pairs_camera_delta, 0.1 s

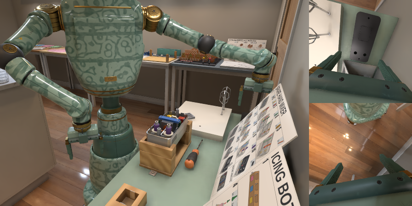R -282 209 822, 0 92 38, 96 -11 27, 110. L 459 10 914, -2 93 38, 89 19 -42, 110. Base. Camera 1283, 0 -92 -38

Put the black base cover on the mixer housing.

R: position x=+0 y=+0 z=+0 | L: position x=+4 y=+12 z=+7 rotation rx=+0.1 ry=-0.2 rz=-0.8 | base forward=+0 left=+0 turn_left=+0.0
